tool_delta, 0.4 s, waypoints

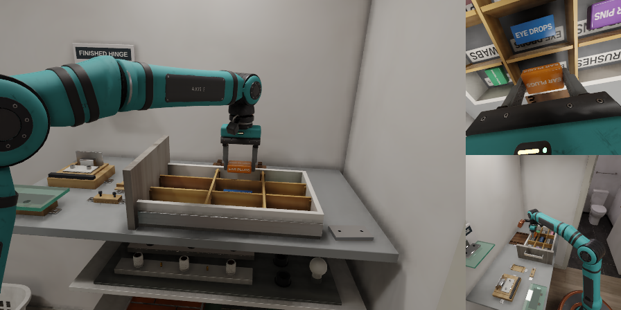R 30 309 809, 0 100 0, -100 0 7, 70. Base. Camera 398, 1 32 95, 100 -3 0

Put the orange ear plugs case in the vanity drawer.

R499500518500500500498 B500500500
